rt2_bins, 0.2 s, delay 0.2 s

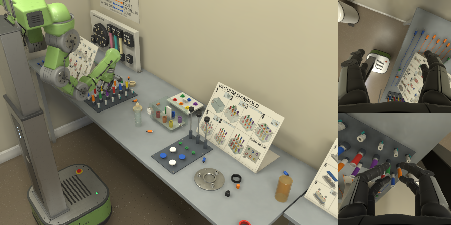R 340 -19 115, -18 27 -95, -85 -52 1, 21, tips 18 -18 147, 18 19 146, -18 19 147, -18 -19 147. L 121 687 284, 0 -1 -100, 95 32 0, 126, tips 18 74 147, 18 -74 147, -18 -74 147, -18 74 147. Base. Camera -469 -1647 1204, 51 64 -58, 78 -63 0

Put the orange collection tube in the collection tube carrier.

0 111 145 121 132 129 135 212 128 128 128 128 128 128 128 128 128 128 128 128 128 128 128 128 128 128 0 128 128 128 128 128 128 128 128 128 128 128 128 128 128 128
